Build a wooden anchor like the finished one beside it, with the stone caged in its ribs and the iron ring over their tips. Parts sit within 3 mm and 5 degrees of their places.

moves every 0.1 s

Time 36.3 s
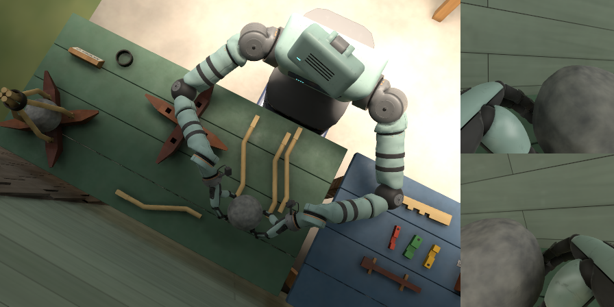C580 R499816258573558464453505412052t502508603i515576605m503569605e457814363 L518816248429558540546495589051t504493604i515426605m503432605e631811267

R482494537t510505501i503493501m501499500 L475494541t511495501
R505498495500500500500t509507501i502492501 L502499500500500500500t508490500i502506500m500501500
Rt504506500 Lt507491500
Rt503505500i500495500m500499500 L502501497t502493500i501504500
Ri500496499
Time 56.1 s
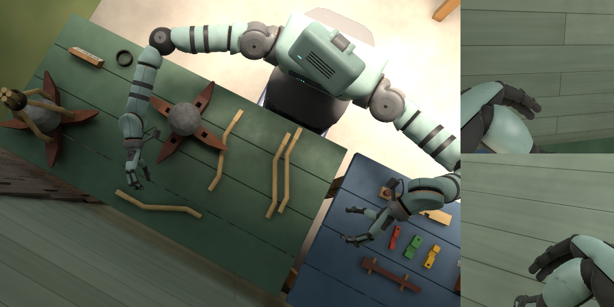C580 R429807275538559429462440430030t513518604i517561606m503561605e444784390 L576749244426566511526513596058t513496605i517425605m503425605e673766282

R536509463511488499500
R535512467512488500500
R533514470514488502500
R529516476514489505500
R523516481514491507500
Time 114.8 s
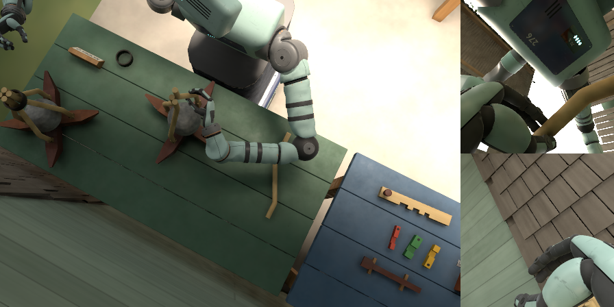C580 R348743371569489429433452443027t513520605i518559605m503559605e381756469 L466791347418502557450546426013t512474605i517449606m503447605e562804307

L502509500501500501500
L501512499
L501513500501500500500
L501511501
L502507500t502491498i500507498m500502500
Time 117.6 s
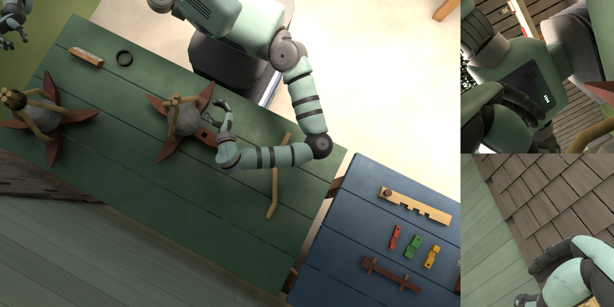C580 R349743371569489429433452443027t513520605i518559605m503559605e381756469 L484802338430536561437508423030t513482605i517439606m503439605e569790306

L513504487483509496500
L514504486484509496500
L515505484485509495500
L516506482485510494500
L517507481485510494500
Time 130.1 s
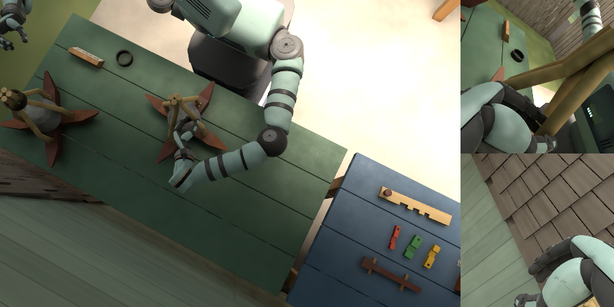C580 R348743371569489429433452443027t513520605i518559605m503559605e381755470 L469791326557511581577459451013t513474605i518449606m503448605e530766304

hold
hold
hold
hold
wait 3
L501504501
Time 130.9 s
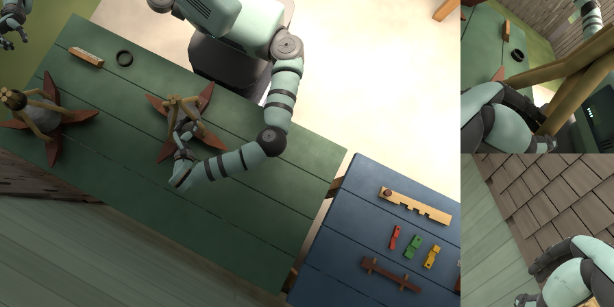C580 R348743371569489429433452443027t513520605i518559605m503559605e381755470 L468791326557510581577459451013t513474605i518449606m503448605e530766304

L500509501500501499500
L500513500
L501514500
L501510501
L501506501500500500500t500491498i500508498m500501500
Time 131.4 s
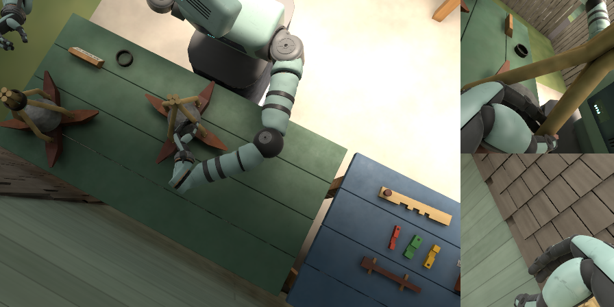C580 R348743371569489429433452443027t513520605i518559605m503559605e381755470 L468798326558510581576458450013t513474605i518449606m503448605e528770304

L502503501t500497499i500503499
Lt500501500i500499500m500499500
Lt500501500
Lt500501500i500498500m500497500
Lt500502500i500497500m500497500
Lt500505499i500493499m500494500
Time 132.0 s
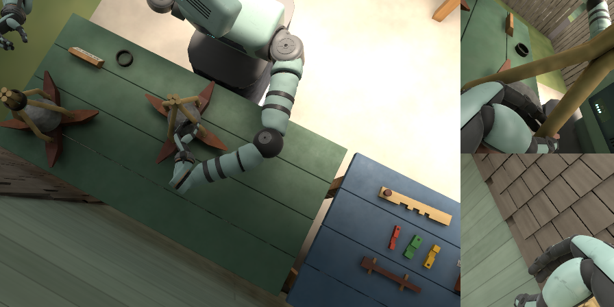C580 R348743371569489429433452443027t513520605i518559605m503559605e381755470 L468799326558509581576458450019t513477605i518446606m503445605e528771304

Lm500496500
Lt500503500i500496500
Lt500501500i500499500
hold
Lt500499500
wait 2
R507507500503499502500t499495500i500505500m500506500 L498496490
R513518498507497505500t499489500i500511500m500511500 L495492480
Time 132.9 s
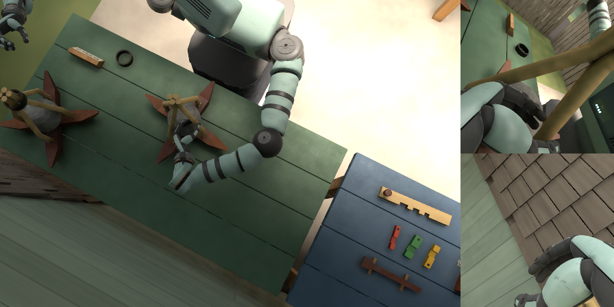C580 R350744371570491429434452442028t513519605i518560605m503560605e382755470 L467798324558510581576458450026t513480604i518441605m503442605e526771304

R517528498510495507500t499484500i500516500m500516500 L499485478500499502500
R521535499511494509500t500482500i500518500m500518500 L507477480500497504500
R524537501512493510500t500483500i500516500m500516500 L518467487500495506500
R525538503513492510500 L528459493499494508500
R526538506513492510500 L533456494499493510500
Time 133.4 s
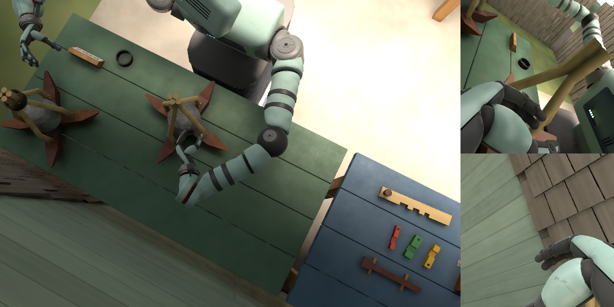C580 R361765371577517438449457425075t512496605i518584606m503583606e383754471 L473785315551515585583465456026t513480604i518441605m503442605e533764304

R525538508512491510500 L533456494500492511500
R524539510512490509500e499502499 L532456494500492511500
R523538512513490508500e499502499 L532457494500492511500
R523536515512489508500 L534459494500492512500
R524535518512489509500 L536459493501492512500
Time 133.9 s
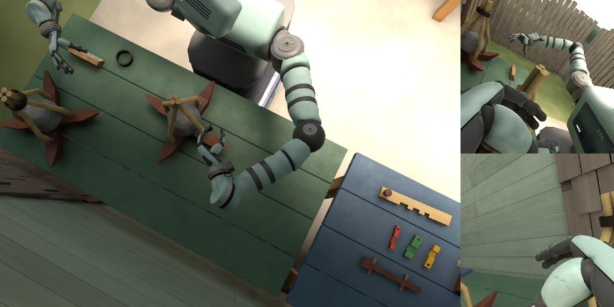C580 R374788377581542460471469409078t512494605i518585606m503584605e384754472 L490761311532525591594484471026t513480604i518441605m503442605e557755306

R525534520512489508500 L539462493502493513500
R524533522511488507500 L540465493503494514500
R523532524511487507500 L540470494506495514500
R522530525511487507500 L539475495508497513500
R522528527510487506500 L531480496507498510500
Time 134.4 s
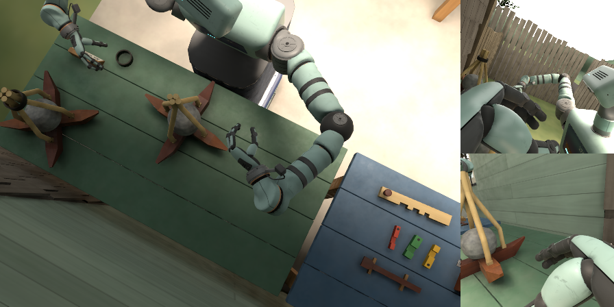C580 R387808391580559489496487401078t512494605i518585606m503584605e385751472 L511744307515524596598511482026t513480604i518441605m503442605e576754312

R521527528510487505500e499501500 L520485498506498507500
R516528524508489504500 L510492499503499504500
R511529518506491504500
R506527509
R502522503
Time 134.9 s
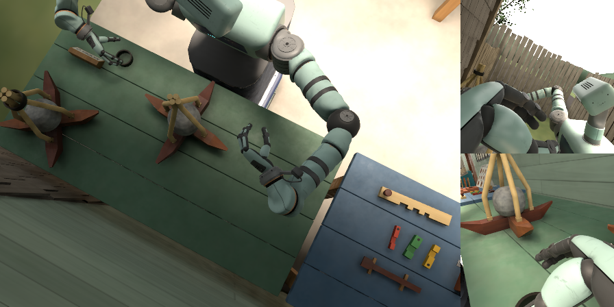C580 R394825402576564510514500401078t512494605i518585606m503584605e383753470 L516740306511520597597518485026t513480604i518441605m503442605e579755314

R501511501
R501502501 L501498502
hold
hold
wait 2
L500499501
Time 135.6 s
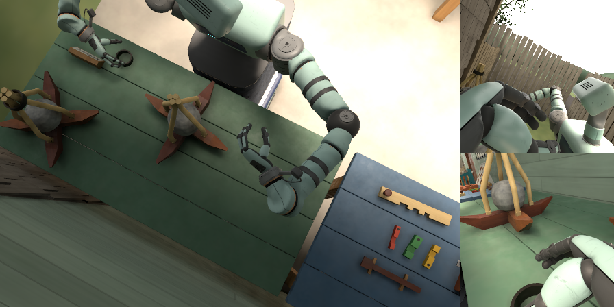C580 R394828402576564510514500401078t512494605i518585606m503584605e382754469 L516740306512520597597518485026t513480604i518441605m503442605e579755314

R500499500
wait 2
R500498501
hold
R501502501
R501510501
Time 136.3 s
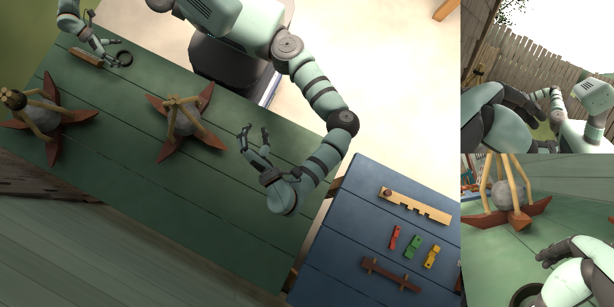C580 R394829402576564510514500401078t512494605i518585606m503584605e382754469 L516740306512520597597518485026t513480604i518441605m503442605e579755313

R500514501
R500515501 L500499501
R501514501
R501512500
R501508501t500504500i500496500m501496500
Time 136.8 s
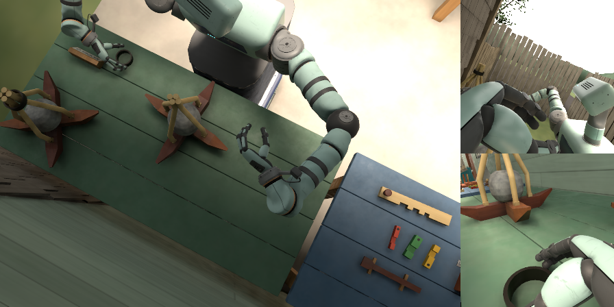C580 R394837402576564510514500401078t512494605i518585606m503584605e378757465 L515740306512520597597518485026t513480604i518441605m503442605e579755313

R501504501
Rt500504500m500496500
Rt500503500i500497500m500495500
Rt500504500i500497500
Ri500497500m500495500
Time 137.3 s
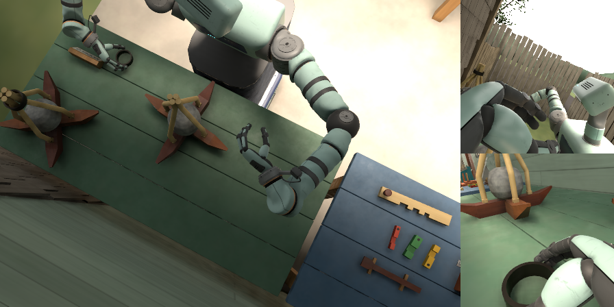C580 R394838402576564510514500401066t513500605i518579606m503578605e378758464 L516740306512520597597518485026t513480604i518441605m503442605e579755313

Rt500503500i500497500m500495500
Rt500503500i500497500m500500499
Rt500503500i500497500m500501500
Rt500498500i500497500
Rt500502500i500500499m500498500
Rt500509500i500496500m500496500
Rt501517500i500492501m500494500
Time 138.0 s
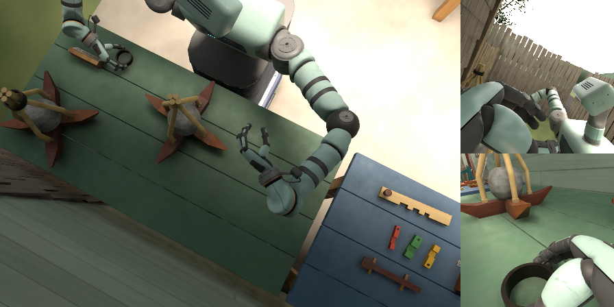C580 R394838402576564510514500401060t513503605i518575605m503575605e378758464 L516740306512520597597518485026t513480604i518441605m503442605e579755313

R500492501t501517500i500491501m500494500
R500480501t501517499i500489500m500492499
R502470499500499500500t501516499
R504464497
R507463491500497499500
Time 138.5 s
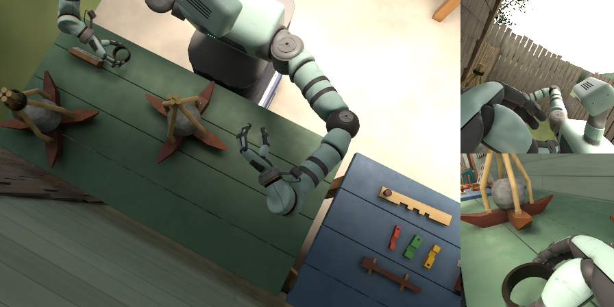C580 R394827402576565511514500401058t512504605i518574606m503574605e382753469 L516740306512520597597518485026t513480604i518441605m503442605e579755313

R514463482500493498500
R518462476499491498500e496505497
R519460473499490498500
R520458472499490498500
R520457473499490497500
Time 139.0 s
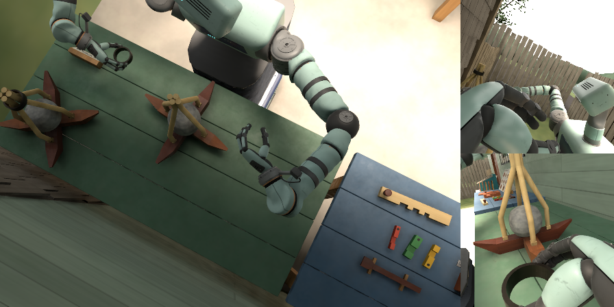C580 R402808390575563522529499404058t512504605i518574606m503574605e380754466 L515740306512520597597518485026t513480604i518441605m503442605e579755313

R519456474498490497500
R518456474498490498500
R519456475499491498500
R519456475499491498500
R518455476499491498500
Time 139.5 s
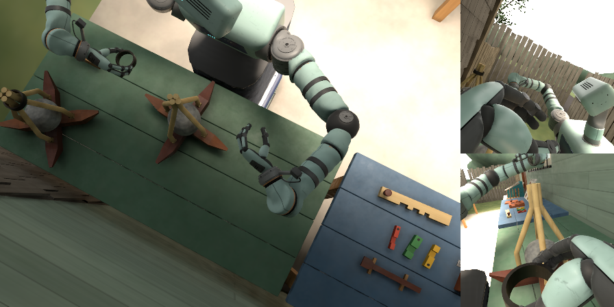C580 R413782374570561537549496413058t512504605i518574606m503574605e372759451 L516740306512520597597518485026t513480604i518441605m503442605e579755313

R519455477499491498500
R520455477499492498500e494499455
R520455477499492498500e498495454
R520456477499492499500e502494450
R521457477499492499500e507491450 Le497498499
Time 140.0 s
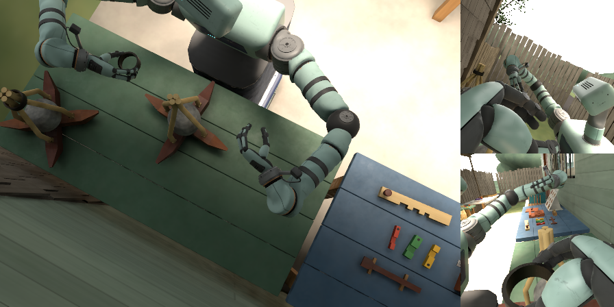C580 R424757361564560548563494423058t512504605i518574606m503574605e370757426 L516740306512520597597518485026t513480604i518441605m503442605e579755314

R523458477499492499500
R526459476499492500500
R531465475499492501500
R536473473499492502500
R538489473499493503500
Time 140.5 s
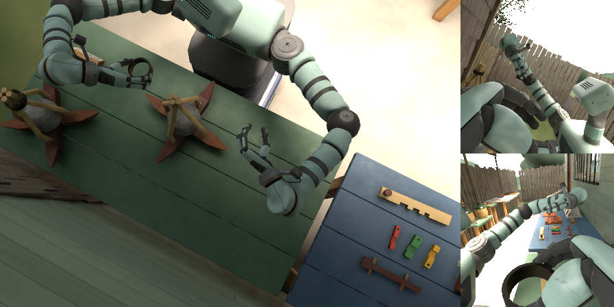C580 R439738347554562557575495434058t512504605i518574606m503574605e381748398 L516740306512520597597518485026t513480604i518441605m503442605e579754314

R539510475500494503500
R536523478500494503500
R529527481500495503500
R520526487500497502500
R510523494500499501500t502517499i499491500
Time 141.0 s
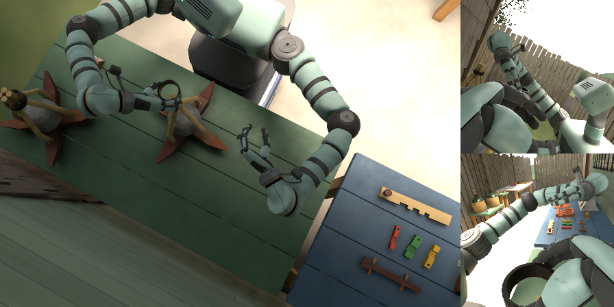C580 R457748335544564563582500443058t512504605i518574606m503574605e392750382 L516740305512520597597518485026t513480604i518441605m503442605e579754314

R503516500
R500507502
hold
hold
hold
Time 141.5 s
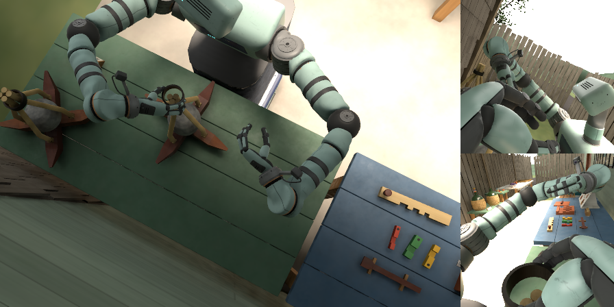C580 R457753334544564563582500443058t513504605i517574606m503574605e391752382 L516740306512520597597518485026t513480604i518441605m503442605e579754314

hold
hold
R498498503
hold
R499499503
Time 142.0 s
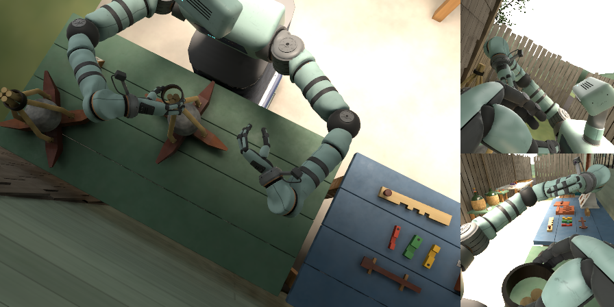C580 R457753334544564563582500443058t513504605i517574606m503574605e391752382 L516740306512520597597518485026t513480604i518441605m503442605e579754314

hold
hold
R501504502
R502510503499500499500
R501512503
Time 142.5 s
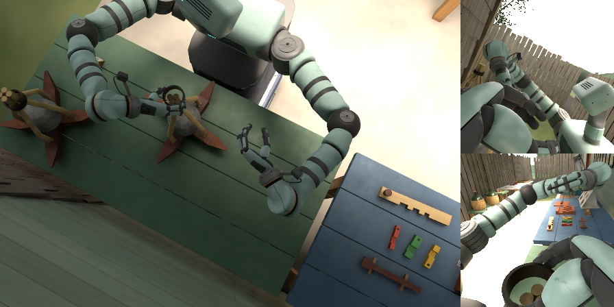C580 R458757335544564563582499443058t513504605i517574606m503574605e390754383 L516740306512520597597518485026t513480604i518441605m503442605e579754314

R500512502
R499515501
R499518502
R499522502
R500523502
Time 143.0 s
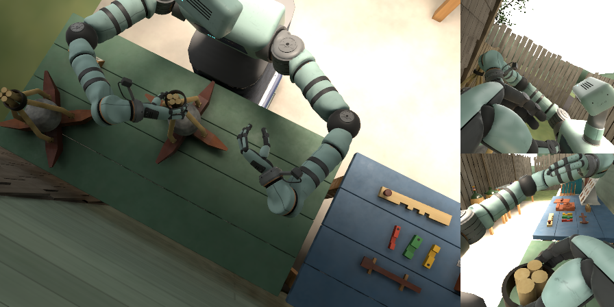C580 R457768335544564562582499443058t513504605i517574606m503574605e387759383 L516740306512520597597518485026t513480604i518441605m503442605e579754314

R500519501t500517499m501493500
R499514501
R499511502
R500507502
R500503502
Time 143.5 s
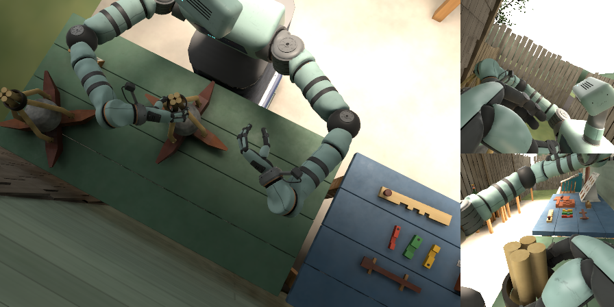C580 R457775335544564562582499443058t512504605i517574606m504574606e386763384 L516740306512520597597518485026t513480604i518441605m503442605e579754314

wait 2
Rt501515499i499492500m500494499
Rt500510500i500494500m500496500
Rt500503500i500498500m500499500
Rt500499500i500501500m500501500
Rt500499500i500501500m500501500
Rt500499500i500502500m500502500
Rt500498500i500502500m500503500
Rt500497500i500504500m500504500
Ri500503500
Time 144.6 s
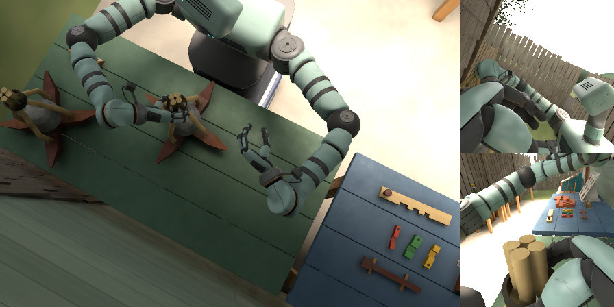C580 R457775335544564562582499443064t512501605i518577606m503578606e386763384 L516740306512520597597518485026t513480604i518441605m503442605e579754314

Rt500498500
R500499501i500501500m500501500
R499498500t500497500i500503500m500503500
R494493495t500494500i500506500m500506500
R490487488
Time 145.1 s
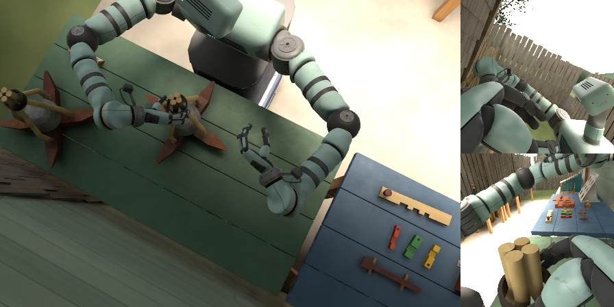C580 R456773332544564562582499443077t512495605i518584606m503584606e386763383 L516740306512520597597518485026t513480604i518441605m503442605e579754314

R488484484
R486482481
R483479478
R481478475
R484480479
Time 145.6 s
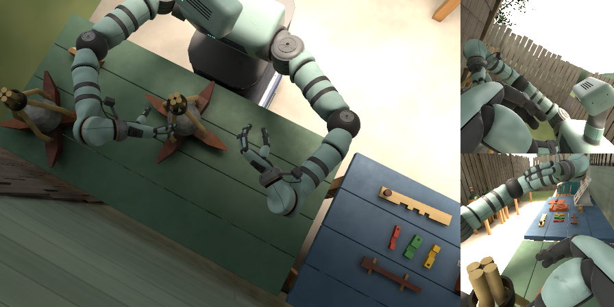C580 R447763319545564563582499443080t512493604i518586605m503586606e396757375 L516740306512520597597518485026t513480604i518441605m503442605e579754314

R488485485
R494491494
R498496500
hold
hold
R501499503
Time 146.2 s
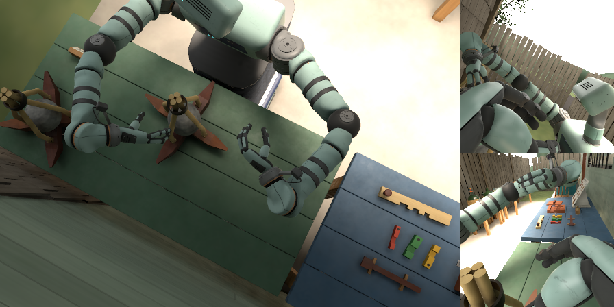C580 R444760316544564562582499443080t512493604i518586605m503586606e404754371 L516740306512520597597518485026t513480604i518441605m503442605e579754314

hold
R504503508t500504500i500497500m500496500
R509510516
R514516524i500497500
R518520530t500504501m500499500
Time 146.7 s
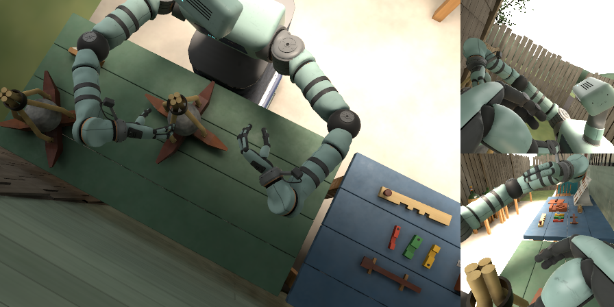C580 R448765321544564562582499443073t513497604i518582606m503582606e396757376 L516740306512520597597518485026t513480604i518441605m503442605e579754314

R519520530t500501500
R516516524
R512513519t500499500
R510511517501500501500t500499500
R507508513
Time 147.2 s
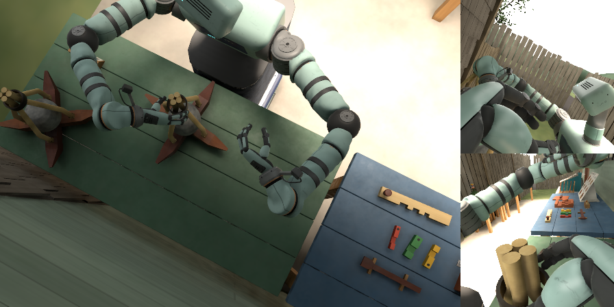C580 R456774334544564563582500443072t513497605i518582606m503582606e386762383 L516740306512520597597518485026t513480604i518441605m503442605e579754314

R503503507
hold
hold
Rt500504500i500496500m500496500
hold
Rm500496500
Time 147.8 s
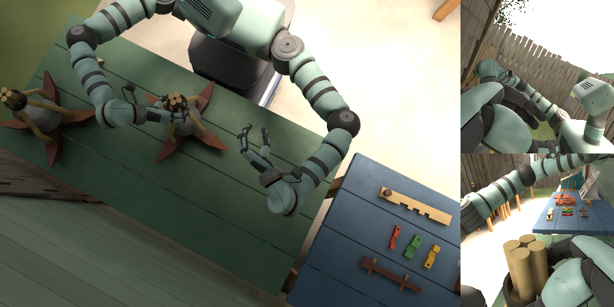C580 R457775335544564563582500443065t513501605i518578606m503579606e386763384 L516740306512520597597518485026t513480604i518441605m503442605e579754314

Rt500503500i500497500m500496500
Rt500503500i500497500m500495500
Rt500503500i500497500
Rt500503500i500497500m500499500
Rt500498500i500501500m500501500
Rt500505500i500498500m500498499
Rt500512500i500494500m500495499
Rt501518499i500489500m500494499
Rm500494500
Rt501517499i499489500m500492500
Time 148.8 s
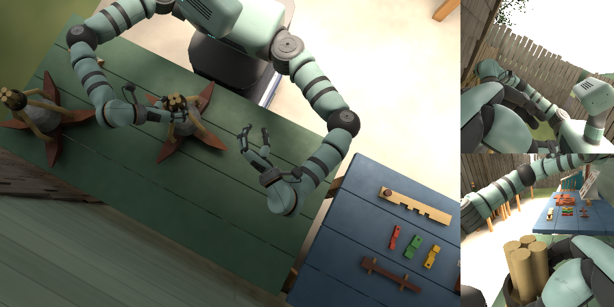C580 R457775335544564563582500443058t513505605i518574606m503575605e386763384 L516740306512520597597518485026t513480604i518441605m503442605e579754314

hold
hold
hold
R500495501500498500500
R500493501500497499500
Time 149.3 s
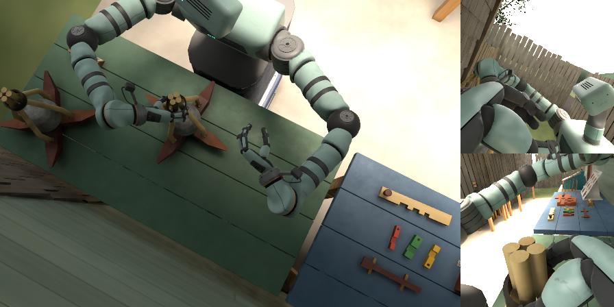C580 R457774335543564564583500444057t513505605i517574606m503575605e386763383 L516740306512520597597518485026t513480604i518441605m503442605e579754314

R501494502500493499500
R502497502500489499500
R502499501501489499500
R502500501501490499500
R501502502500494500500
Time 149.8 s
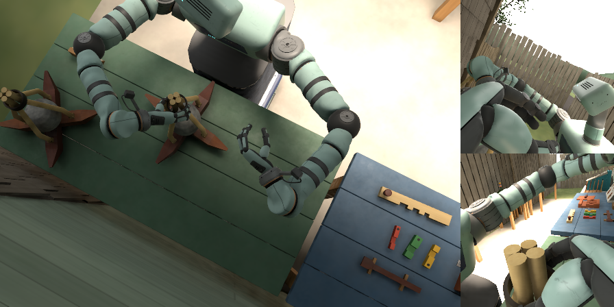C580 R458774335532563571592499460057t513505605i517574606m503575606e392762377 L516740306512520597597518485026t513480604i518441605m503442605e579754314

R500502502
R499502502
hold
R500500502
Rt499517499
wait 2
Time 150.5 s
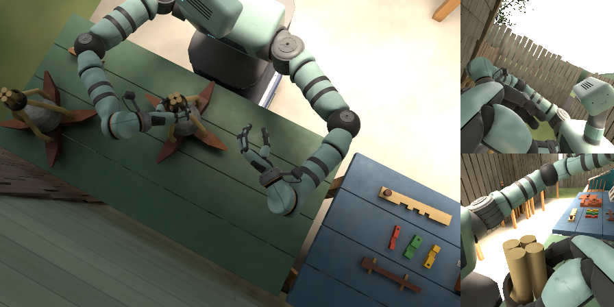C580 R457775335531563571592499460057t513505605i517574606m503575606e392763377 L516740306512520597597518485026t513480604i518441605m503442605e579754314

R500496502
R500494502
R499495502
hold
R499499503
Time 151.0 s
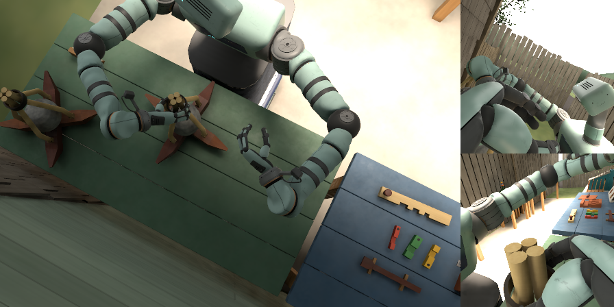C580 R457774335531563571592499460057t512505605i517574606m503575606e392762377 L516740306512520597597518485026t513480604i518441605m503442605e579754314

R500501503
R500503502
R500503501
R500502501
R500502502
R499502502
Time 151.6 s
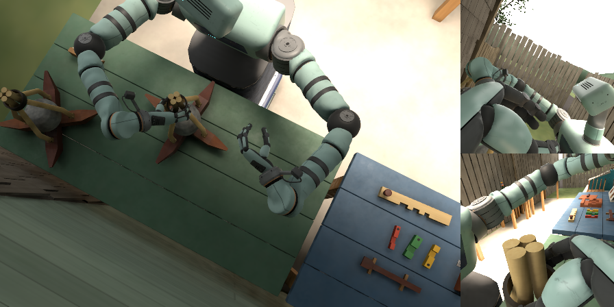C580 R457775335531563571592499460057t513505605i518574606m503575606e392763377 L516740306512520597597518485026t513480604i518441605m503442605e579754314

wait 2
Rt499515499i500491500m500494499
R500502502t499510500i500494500m500496500
Rt500503500i500498500m500498500
Rt500499500i499501500m500501500
Ri499501500m500501500
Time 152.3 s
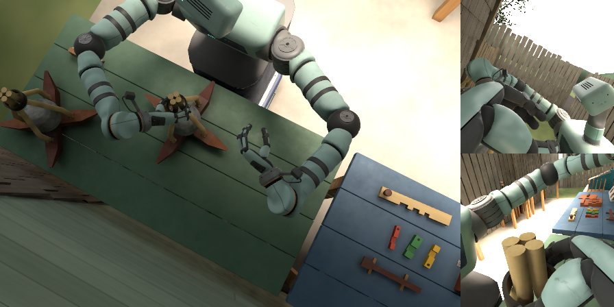C580 R457776335531563571592499460060t514503605i518575606m504576605e392763377 L516740306512520597597518485026t513480604i518441605m503442605e579754314

Rt499499500i499502500m500502500
Rt499498500i500502500m500503500
Rt500496500i500504500m500504500
hold
Rt500498500
Rt499499500
R499498500t499497500i500503500m500503500
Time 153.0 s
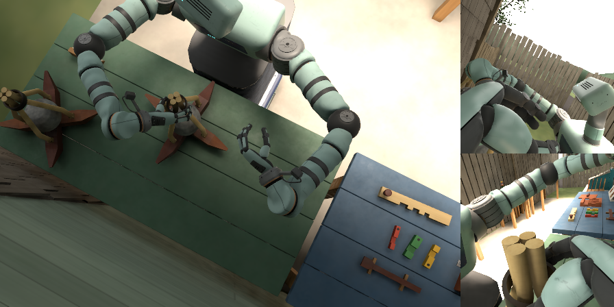C580 R457776335531563571592499460069t513498605i518580606m504580605e392763377 L516740306512520597597518485026t513480604i518441605m503442605e579754314

R496493494500502500500t499495500i500506500m500505500
R491487487500505500500t500495500m500505500
R487484484500507500500
R485482482500508500500
R480479480500510500500
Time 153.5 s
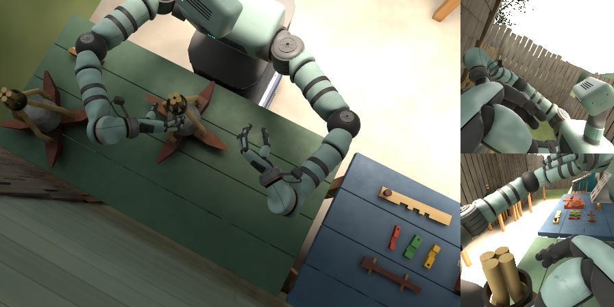C580 R451769325539563567586500450080t513493604i518586605m504586605e394760376 L516740306512520597597518485026t513480604i518441605m503442605e579754314

R477477479500512500500
R479480483499510500500
R484485488499507500500
R492492494500504500500
R498497500
